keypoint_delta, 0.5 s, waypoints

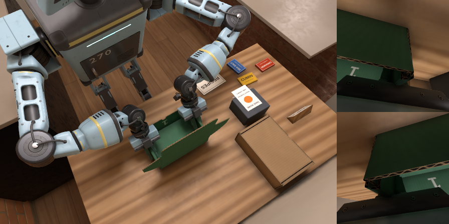R -115 859 263, 26 85 -45, 87 0 50, 13. L 78 860 388, 26 86 -44, 86 1 52, 13. Base. Camera 1668, -5 88 47, 100 6 0

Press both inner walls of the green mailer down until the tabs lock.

R499502501491496488512497499 L501515503506497495506497495 B500500500
